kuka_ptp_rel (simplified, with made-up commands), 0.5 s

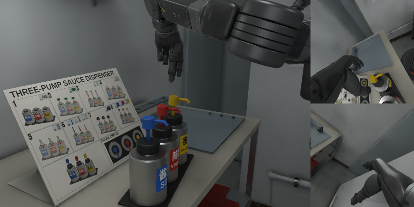R joints -55 145 54 48 138 -65 -31, 629 -316 370, 0 0 -100, 83 56 0, 96, tips 15 -12 123, 21 106 124, 4 106 125, -13 107 122, -28 104 102. L joints 83 127 -68 118 126 -73 -42, 204 483 275, 0 0 -100, -83 56 0, 67, tips 15 -6 124, 24 -88 125, 7 -88 126, -10 -40 66, -22 -39 59. Torso joints 332. Base. Camera -547 831 421, 90 -35 -27, -36 -93 0

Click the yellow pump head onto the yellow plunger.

L: PTP_REL {A1 0.77, A2 1.37, A3 -9.94, A4 1.96, A5 -3.00, A6 7.03, A7 -4.44}
L: GRIP(49.3)
L: SET_thumb({thumb_x 0.1, thumb_y -3.4, thumb_z 0.1})
L: SET_index({index_x 0.0, index_y 3.4, index_z 0.1})
L: SET_middle({middle_x 0.0, middle_y 2.4, middle_z -0.6})
L: SET_ring({ring_x 0.0, ring_y -1.1, ring_z 0.0})
L: SET_little({little_x 0.6, little_y 0.2, little_z -0.4})
